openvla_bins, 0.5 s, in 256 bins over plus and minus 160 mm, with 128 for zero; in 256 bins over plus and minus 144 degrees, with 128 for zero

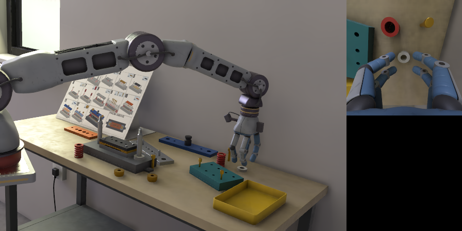R 236 143 1383, -8 97 25, 62 -15 77, 37, tips 19 -26 146, 18 26 146, -18 27 146, -18 -26 147. Camera 1308, 8 -97 -25

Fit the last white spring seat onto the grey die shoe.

127 134 129 128 128 128 65 128 130 128 128 125 128 128 125 128 128 131 128
